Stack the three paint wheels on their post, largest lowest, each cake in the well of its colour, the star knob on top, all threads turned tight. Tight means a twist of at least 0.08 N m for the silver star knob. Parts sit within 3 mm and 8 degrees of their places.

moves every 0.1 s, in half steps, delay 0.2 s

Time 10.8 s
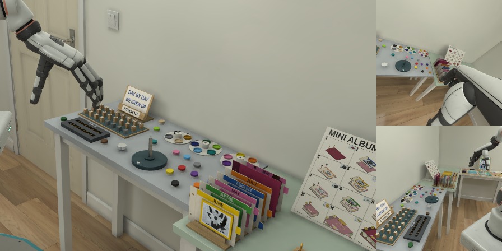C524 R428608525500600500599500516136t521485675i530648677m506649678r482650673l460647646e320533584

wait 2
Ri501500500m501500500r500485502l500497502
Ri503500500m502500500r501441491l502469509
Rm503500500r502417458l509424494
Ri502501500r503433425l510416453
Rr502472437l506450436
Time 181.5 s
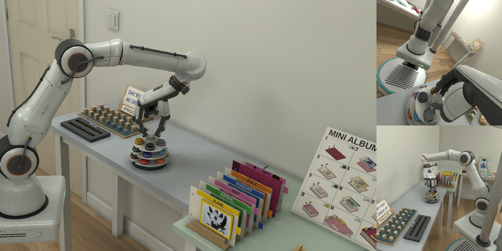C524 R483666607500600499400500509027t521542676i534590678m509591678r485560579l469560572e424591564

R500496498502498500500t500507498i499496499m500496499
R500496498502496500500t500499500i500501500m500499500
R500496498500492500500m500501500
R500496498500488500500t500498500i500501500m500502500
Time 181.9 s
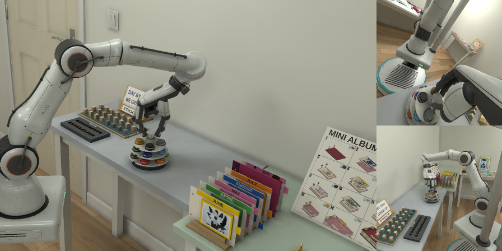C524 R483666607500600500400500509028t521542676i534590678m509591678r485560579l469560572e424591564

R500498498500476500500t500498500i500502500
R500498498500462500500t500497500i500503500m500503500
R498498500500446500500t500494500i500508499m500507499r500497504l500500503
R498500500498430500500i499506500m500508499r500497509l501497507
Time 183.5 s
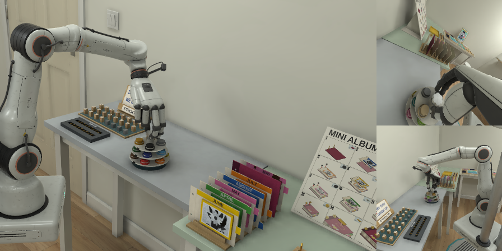C524 R482666607499600500555500416045t521533676i533600678m509599678r486557593l470556584e396580558

R496498496502402498500
R496498496504414498500
R496496496504428498500
R498498496504436498500
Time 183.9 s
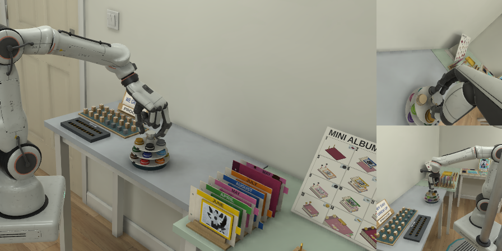C524 R482666607499600498598501478045t521533676i533599678m509599678r486557594l470556584e380578540

R498498496504446498500
R500498498504452498500
R500498498502456500500
R500498496502458500500
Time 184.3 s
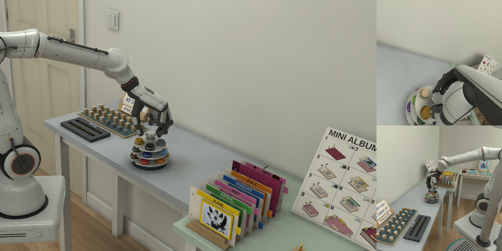C524 R482666607500600499597500524045t521533676i533599678m509599678r486557594l470556584e371579534

R500498496502460500500
R500498498502460500500
R502500498502458502500
R502500498502458502500
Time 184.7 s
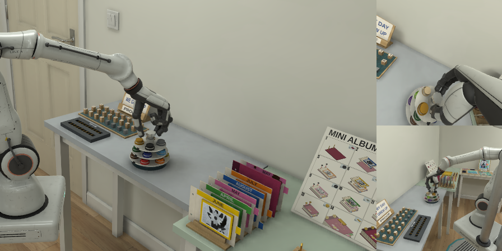C524 R482666606500600498584500554045t521533676i533599678m509599678r486557594l470556584e368579535

R500498498502460502500
R500498498502458502500
R500500498502450502500
R502500498502446502500
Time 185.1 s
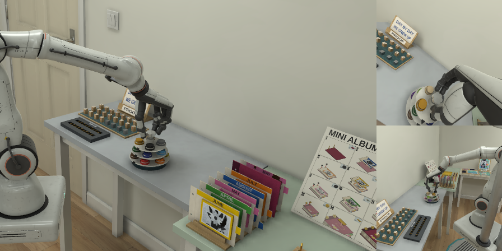C524 R482665606500600499562501578045t521533676i533599678m509599678r486557594l470556584e371579539

R502500498502444502500
R502500498502436502500
R500500498500426502500
R502500498500420504500
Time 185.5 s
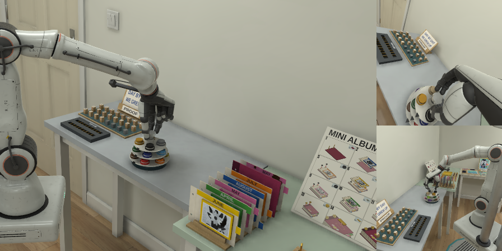C524 R482665606501600499525500597045t521533676i533599678m509599678r486557594l470556584e380578543

R502500498500418504500
R502500498498424504500
R500500500498442504500
R500500500498462504500
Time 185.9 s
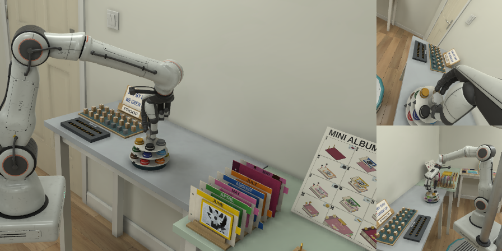C524 R482665606502600501465500594045t521533676i533599678m509599678r486557594l470556584e398579548

R500500498498482504500
hold
hold
R498500498500502500500i500498499
